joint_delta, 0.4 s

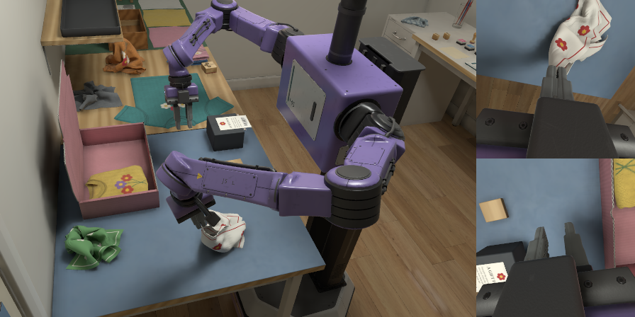R joints 101 65 79 122 -52 -86 -10, 428 -176 167, 0 30 -95, 100 -2 0, 25. L joints 112 49 60 99 -32 -94 -9, 473 203 150, -24 -17 -96, -95 -18 27, 1. Torso joints 728. Base. Camera 631 826 896, -28 -71 -64, -95 31 7

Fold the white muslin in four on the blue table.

R497413501457490524533500 L382450530306495465321503 B500500500
